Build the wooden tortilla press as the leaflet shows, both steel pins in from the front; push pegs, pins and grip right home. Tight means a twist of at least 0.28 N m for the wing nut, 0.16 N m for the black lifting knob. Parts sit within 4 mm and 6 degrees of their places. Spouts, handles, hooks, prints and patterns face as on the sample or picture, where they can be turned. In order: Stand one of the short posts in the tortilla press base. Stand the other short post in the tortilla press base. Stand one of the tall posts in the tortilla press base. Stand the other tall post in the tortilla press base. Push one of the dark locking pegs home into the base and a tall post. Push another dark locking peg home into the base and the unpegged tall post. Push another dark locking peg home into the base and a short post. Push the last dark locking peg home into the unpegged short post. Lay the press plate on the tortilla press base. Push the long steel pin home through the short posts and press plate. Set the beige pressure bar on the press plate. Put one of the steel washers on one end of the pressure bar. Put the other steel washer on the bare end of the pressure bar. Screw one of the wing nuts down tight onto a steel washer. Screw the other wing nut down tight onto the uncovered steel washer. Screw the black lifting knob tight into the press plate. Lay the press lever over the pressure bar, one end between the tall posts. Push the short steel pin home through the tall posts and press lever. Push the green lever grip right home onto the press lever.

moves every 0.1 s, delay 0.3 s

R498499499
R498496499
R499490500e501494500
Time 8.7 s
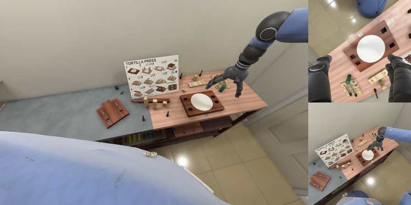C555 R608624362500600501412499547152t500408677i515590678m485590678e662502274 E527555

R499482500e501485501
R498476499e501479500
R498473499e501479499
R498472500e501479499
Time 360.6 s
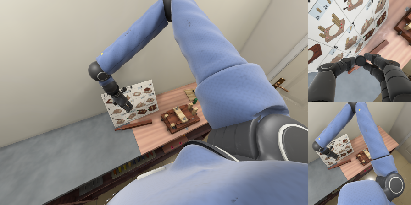C549 R445650368509598517587501451019t500479677i515521678m485520678e517509392 E470549

R551498499500503499500
R550498499500503499500e554510503
R550498498500503499500
R550499498500503499500
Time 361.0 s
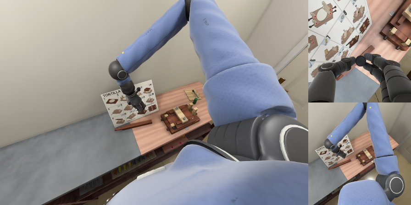C549 R469651368510598517584500446019t500479677i515521678m485520678e538509394 E470549

R551499499500504499500
R551499498500504499500e559506491
R551498498500503499500e560506487
R551498498500503499500e563509484
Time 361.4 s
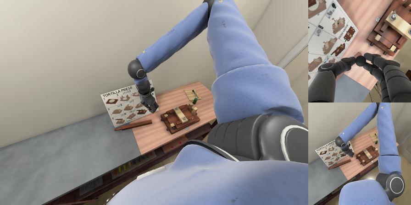C549 R491651368511598516582500442019t500479677i515521678m485520678e562513394 E470549

R552499498500504499500e566512480
R552499498501504499500e567514476
R550499498501503499500e566517472
R549499499500503499500e566519467
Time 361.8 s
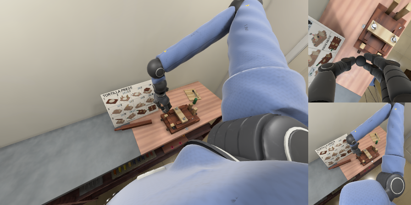C549 R515651368512598515579500438019t500479677i515521678m485520678e589516388 E470549

R548501499500503499500e568524462
R546505499501503499500e562529461
R545510498501503499500e559533458
R544516499500503499500e555537455
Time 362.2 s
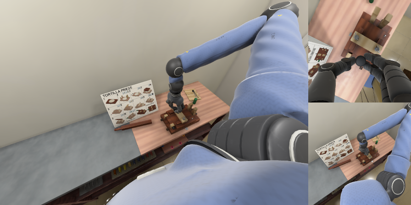C549 R534651368513598515576500435019t500479677i515521678m485520678e618522375 E470549

R543523499500503499500i500493497e551541453
R541528499501503499500
R537531499501503499500
R532530498501502499500
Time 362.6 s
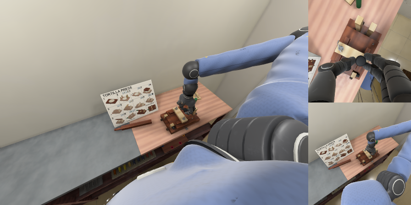C549 R558657368513598514572500431019t500479677i515521678m485520678e643536357 E470549

R525526499501502499500
R517522499
R509516499
R504507499501500500500
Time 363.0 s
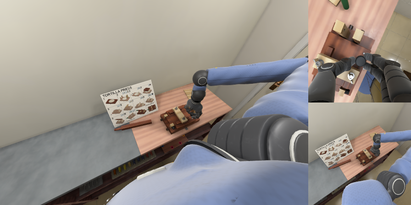C549 R573671368515598514570499428019t500479677i515520678m485520678e658551339 E470549

hold
R499498498
hold
hold
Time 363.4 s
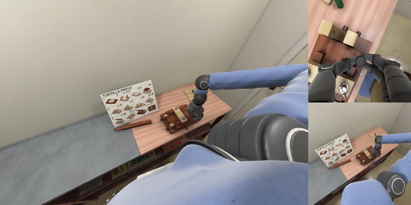C549 R578677368515598514569500428019t500479677i515520678m485520678e662555334 E470549

hold
R498498499
hold
hold
hold
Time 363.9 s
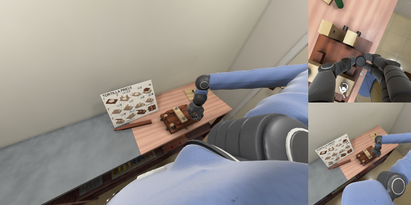C549 R578677368515598514569500428019t500479677i515520678m485520678e662555334 E470549

R499499497503500501500
R500500497505500502500
R501501497504500501500
R500502498
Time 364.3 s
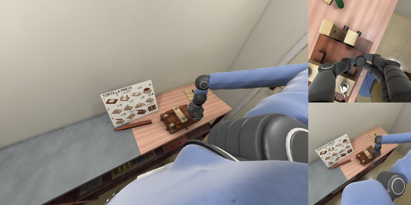C549 R577677368515598514569500428019t500479677i515520678m485520678e661555334 E470549

R498502499
R498502499e502498499
R499502499
R500503498
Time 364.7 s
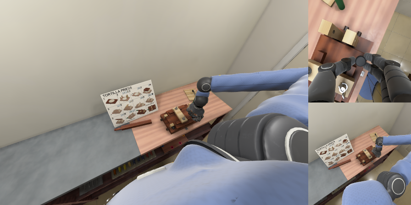C549 R577678368514597519569504428019t500479677i515520678m485520678e663557331 E470549

R499502498
R499502498
hold
hold
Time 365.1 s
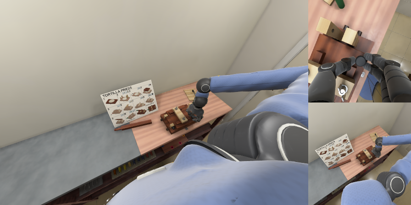C549 R577680368514597519569504428019t500479677i515520678m485520678e663555332 E470549

hold
R500499499498507504500
R500499500495513507500e510502483
R501499501492518509500
R501500502490523511500e510497482
